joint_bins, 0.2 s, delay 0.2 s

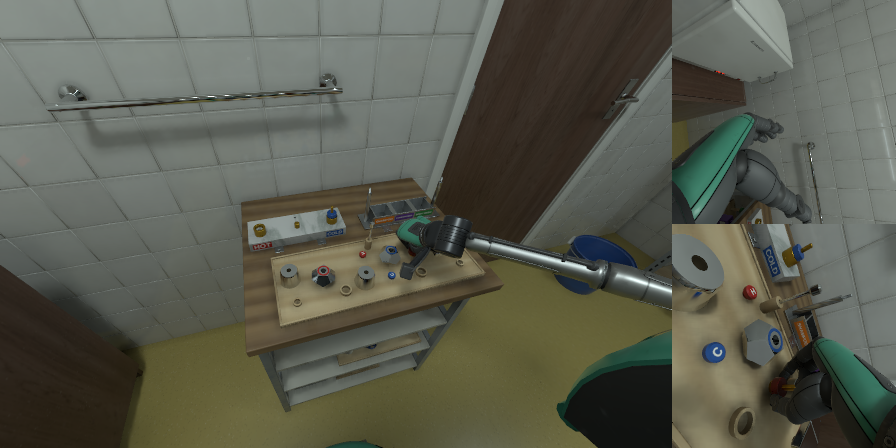R joints 33 70 -53 109 23 -49 29, 501 -358 29, 14 -40 -91, 95 32 0, 11, tips 15 29 124, 15 65 125, 7 44 68, -10 40 59, -21 39 54. L joints -15 16 95 141 97 -79 94, 246 471 440, 85 -50 17, -53 -75 41, 96, tips 15 12 123, 21 -106 124, 4 -106 125, -13 -107 122, -28 -104 102. Torso joints 270. Base. Head -16 38. Camera 125 -24 549, 69 -22 -69, -27 -96 3

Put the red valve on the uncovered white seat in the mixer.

134 133 133 145 137 112 127 0 128 128 128 128 128 128 128 128 127 128 128 128 128 129 127 128 128 128 128 128 128 128 255 128 128 128 128 128 128 128 128 128 128 128 128 128 128 128 128 128 128 128 128 128
